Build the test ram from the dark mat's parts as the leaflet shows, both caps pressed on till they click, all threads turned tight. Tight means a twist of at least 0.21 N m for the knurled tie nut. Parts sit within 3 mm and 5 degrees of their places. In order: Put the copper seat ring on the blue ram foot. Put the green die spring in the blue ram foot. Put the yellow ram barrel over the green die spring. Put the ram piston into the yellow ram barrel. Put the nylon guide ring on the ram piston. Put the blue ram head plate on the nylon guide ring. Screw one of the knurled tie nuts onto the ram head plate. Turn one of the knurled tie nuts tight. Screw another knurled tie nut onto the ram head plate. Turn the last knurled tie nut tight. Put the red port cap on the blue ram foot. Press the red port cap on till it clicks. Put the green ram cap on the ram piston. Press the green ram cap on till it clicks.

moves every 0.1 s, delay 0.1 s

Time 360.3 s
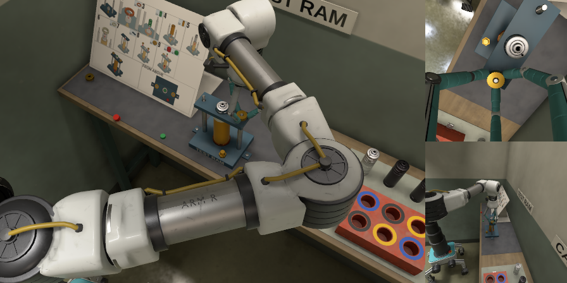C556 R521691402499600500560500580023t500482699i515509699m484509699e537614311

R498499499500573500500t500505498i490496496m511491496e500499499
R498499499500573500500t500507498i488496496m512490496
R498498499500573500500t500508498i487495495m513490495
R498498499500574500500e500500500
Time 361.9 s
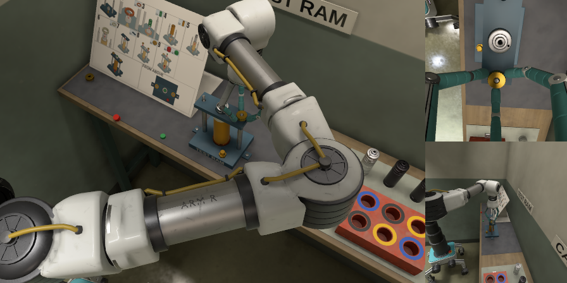C556 R520691402499600501579500562028t500480698i518511699m482510699e537614311

R499499500500427500500t500499500i501501500m499501500
R498499500500427500500
R498499499500427500500t500498500
R499499499500427500500t500498501i501500501m499501501e500501500
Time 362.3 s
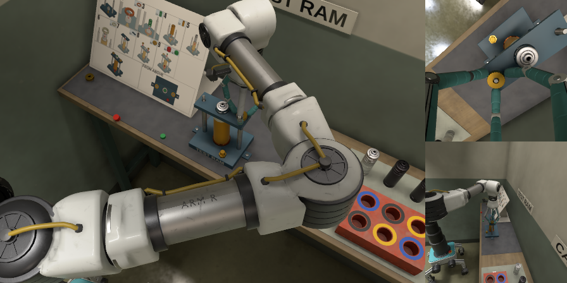C556 R520691402499600500508500600029t500480698i518511699m481510699e537614312

R499498499500427500500
R498498499500427500500t500499501i501500500
R498498499500427500500e500501500
R498499499500427500500
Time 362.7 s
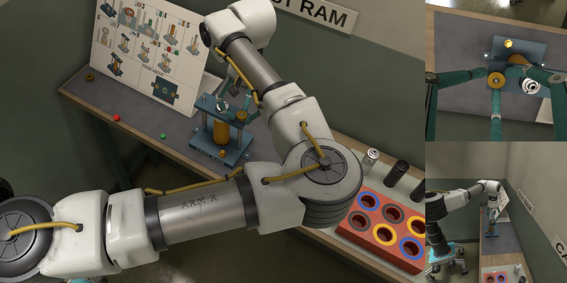C556 R521691402499600499431500573032t500478699i519511700m480511700e537615312

R499498500501427500500
R498498500501427500500e500500500
R498499499501427500500
R498499499500427500500
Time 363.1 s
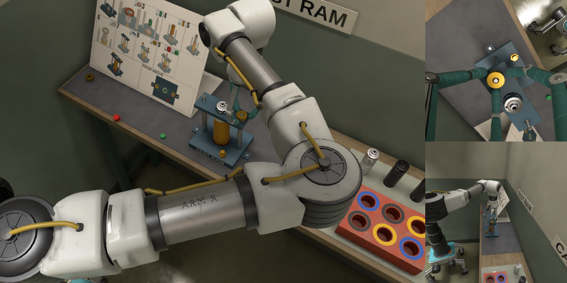C556 R521691402499600499400499498033t500477700i520512699m480511700e537615312

R498499499500427500500
R499498499500427500500e500501500
R499498499500427500500
R498498499501427500500t500504500i496498500m504498500
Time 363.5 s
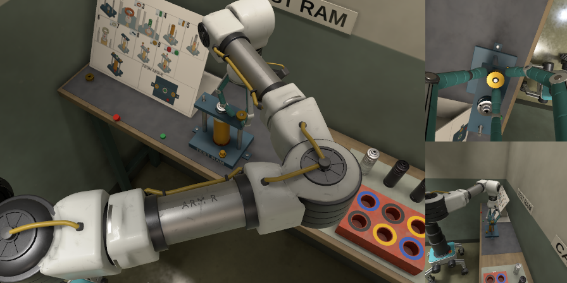C556 R521691402500600499434499425033t500477700i520512699m480511700e537615312

R498499499501427500500t500505499i495497499m506496498e500500499
R499499499501439500500t500502500i499499500m502499500
R499499499500461500500t500502500i499499500m502499500
Rt500506498i494495498m507497498
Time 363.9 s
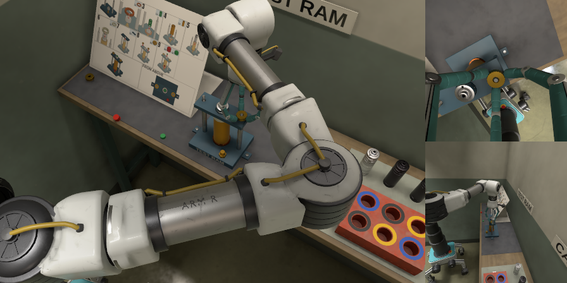C556 R521691402500600500509500400026t500480699i517510699m484509699e537615312

Rt500510497i488493496m513493496
Rt500510497
Rt500508498i491494497m510494496
R498498499500504500500t500507498i492495497m509495497
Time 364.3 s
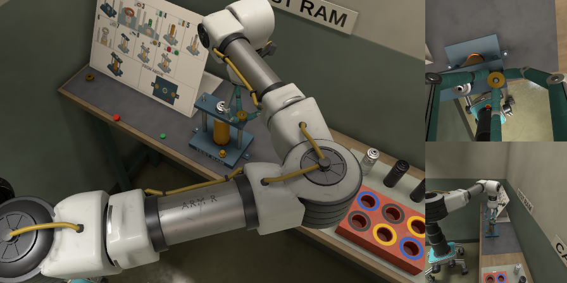C556 R521691402500600500524500403023t500482699i515509699m485508699e537615312

R498498499500523499500t500506498i493495498m508496497
R498498499500545499500
R499498500500563499500i493497498m507495498
R499498500500570500500i491497497m507494497e500499500
